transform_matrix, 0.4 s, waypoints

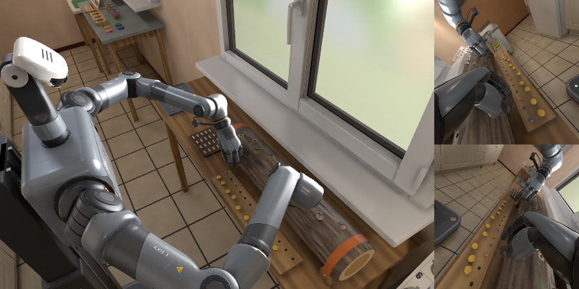R 532 -215 991, 0 0 -100, -1 100 0, 13, tips 16 32 124, 25 62 125, 6 62 124, -13 41 67. L 517 56 982, 1 -1 -100, -4 100 -1, 13, tips 17 -32 123, 25 -62 125, 6 -62 124, -13 -40 67. Base. Camera 197 -682 1802, 26 69 -67, 90 -43 -10
right matrix: -1.000 -0.008 -0.003 0.532 -0.008 1.000 -0.002 -0.215 0.003 -0.002 -1.000 0.991; gripper: 0.013; thumb: 0.016 0.032 0.124; index: 0.025 0.062 0.125; middle: 0.006 0.062 0.124; ring: -0.013 0.041 0.067
left matrix: -0.999 -0.038 0.006 0.517 -0.038 0.999 -0.010 0.056 -0.006 -0.010 -1.000 0.982; gripper: 0.013; thumb: 0.017 -0.032 0.123; index: 0.025 -0.062 0.125; middle: 0.006 -0.062 0.124; ring: -0.013 -0.040 0.067
base: 0.000 0.000 0.000

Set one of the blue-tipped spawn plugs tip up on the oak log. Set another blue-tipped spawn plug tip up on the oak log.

right matrix: -0.992 -0.123 -0.001 0.527 -0.123 0.992 -0.003 -0.199 0.002 -0.003 -1.000 0.912; ring: -0.013 0.040 0.066
left matrix: -0.999 0.044 -0.003 0.516 0.044 0.999 -0.003 0.064 0.003 -0.003 -1.000 0.912; middle: 0.006 -0.061 0.124
